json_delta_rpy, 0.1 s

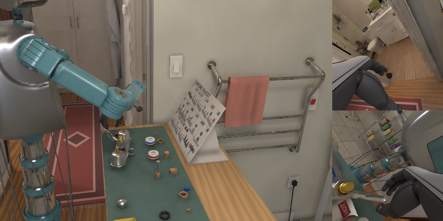R 333 -133 128, 6 30 -95, -96 26 2, 30, tips 15 24 125, 24 70 126, 7 69 125. L 371 335 162, 0 0 -100, -98 -20 0, 96, tips 15 12 123, 21 -106 124, 4 -106 125. Base. Camera -210 -1383 780, 52 76 -39, 83 -55 2

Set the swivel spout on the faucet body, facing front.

{"right": {"position": {"x": 0.2, "y": 2.8, "z": 0.5}, "rotation": {"roll": -1.0, "pitch": 0.2, "yaw": -3.7}}}
